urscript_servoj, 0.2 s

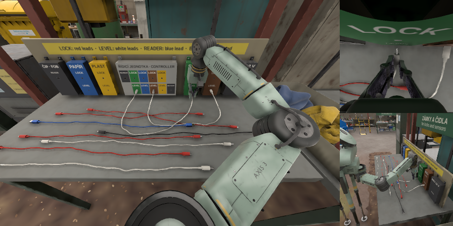R joints 60 102 -70 90 97 -99 31, 777 -125 66, 21 1 -98, 2 -100 0, 12. Torso joints 520. Base. Head 0 42. Camera 240 0 407, 74 0 -67, 0 -100 0
servoj([1.0527, 1.7863, -1.2183, 1.5685, 1.6879, -1.7331, 0.5419])
rq_move(230)
set_torso([0.520])
set_base([0.000, 0.000, 0.0000])
set_head([0.0015, 0.7322])

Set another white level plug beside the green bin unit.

servoj([1.0490, 1.7862, -1.2196, 1.5599, 1.6857, -1.7330, 0.5365])
rq_move(255)
set_base([0.000, 0.000, -0.0001])
